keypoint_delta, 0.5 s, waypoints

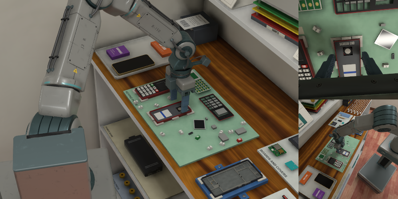R 99 1050 1256, 0 100 0, 46 0 -89, 60. Base. Camera 1094, 0 64 77, 100 0 0

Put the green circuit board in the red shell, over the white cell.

R532496574457499456544500546 B500500500
